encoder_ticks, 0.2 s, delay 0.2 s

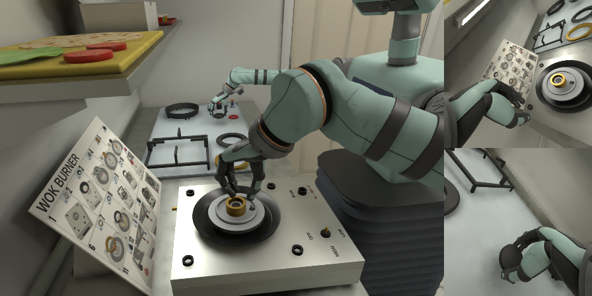R joints 12 74 3 77 101 -67 0, 480 -587 56, 0 -1 -100, 100 8 0, 46, tips 12 9 105, 20 67 106, 5 67 105. L joints 62 86 -32 104 123 -84 24, 501 311 257, -1 1 -100, -82 58 1, 17, tips 12 -24 104, 19 -54 106, 6 -54 105. Torso joints 242. Base. Camera 556 680 537, -6 -88 -47, -100 9 -4
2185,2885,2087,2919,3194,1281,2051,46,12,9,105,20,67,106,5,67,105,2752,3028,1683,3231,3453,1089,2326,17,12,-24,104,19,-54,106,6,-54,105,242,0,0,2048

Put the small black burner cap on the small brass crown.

2170,2929,2025,3202,3057,1290,2388,31,14,24,103,20,59,105,5,60,104,2753,3029,1683,3231,3453,1089,2326,17,12,-25,104,19,-54,106,6,-54,105,242,0,0,2048
